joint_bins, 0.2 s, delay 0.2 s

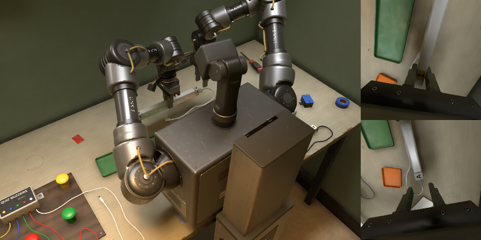R joints -47 145 50 122 -62 23 85, 453 -273 897, 0 0 -100, 100 -7 0, 40. L joints 116 -17 -112 81 -64 29 -84, 466 -106 853, 0 0 -100, 100 -7 0, 22. Torso joints 572. Base. Camera -404 497 1801, 56 -43 -70, -61 -79 0

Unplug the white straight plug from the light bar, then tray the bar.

122 128 126 128 131 121 128 93 128 128 128 128 128 128 128 2 128 128 128 128
